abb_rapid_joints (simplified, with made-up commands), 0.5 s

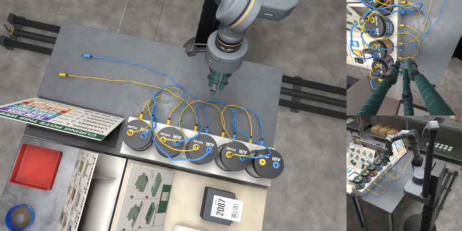R joints 55 -66 5 113 -13 55 -141, 498 -53 321, 24 7 -97, -66 -71 -22, 24. Torso joints 827. Base. Camera 768 -158 1058, -20 -1 -98, -19 98 3
MoveAbsJ [55.3,-66.5,5.2,113.2,-12.6,54.9,-140.8], v10, fine, tool0;
g_MoveTo 24.4;
Set_torso [826.5];
Set_base [0.0,0.0,0.0];

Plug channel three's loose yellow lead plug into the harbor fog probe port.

MoveAbsJ [58.4,-58.1,11.3,109.1,-28.3,61.6,-156.4], v300, fine, tool0;
Set_base [0.0,-0.2,0.0];
